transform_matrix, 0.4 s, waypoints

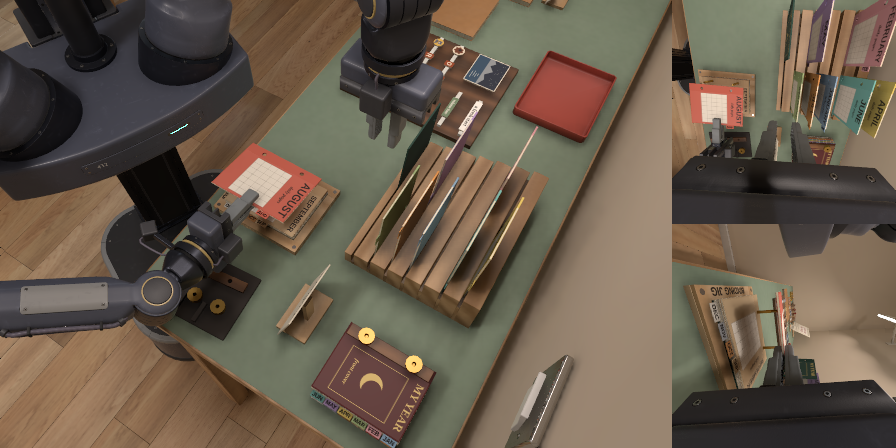R 350 98 894, -40 90 -14, -6 13 99, 2. L 483 260 1091, 0 0 -100, 91 41 0, 18. Base. Camera 827 -42 1654, -41 26 -87, 56 83 -1
right matrix: -0.913 -0.059 -0.403 0.350 -0.408 0.128 0.904 0.098 -0.002 0.990 -0.141 0.894; gripper: 0.002
left matrix: -0.405 0.914 0.002 0.483 0.914 0.405 0.003 0.260 0.002 0.003 -1.000 1.091; gripper: 0.018
base: 0.000 0.000 0.000

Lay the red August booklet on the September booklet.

right matrix: -0.914 -0.061 -0.401 0.346 -0.406 0.123 0.906 0.110 -0.006 0.991 -0.137 0.891; gripper: 0.000
left matrix: -0.408 0.913 -0.003 0.512 0.913 0.408 0.001 0.277 0.002 -0.002 -1.000 1.057
base: 0.000 0.000 -0.001
